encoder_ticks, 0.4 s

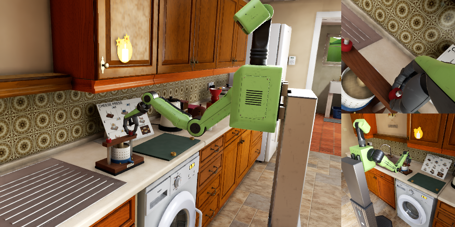R joints 41 0 79 -83 -1, 680 -157 169, 0 -1 -100, 100 1 0, 17, tips 15 29 124, 23 61 125, 6 61 125, -10 43 56. Torso joints 922. Base. Camera -39 1105 605, 36 -91 -22, -93 -37 4
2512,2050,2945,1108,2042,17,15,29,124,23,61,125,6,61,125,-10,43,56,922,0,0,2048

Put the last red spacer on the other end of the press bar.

2511,2049,2939,1116,2042,3,16,45,119,23,54,123,6,53,121,-10,42,56,922,0,0,2048
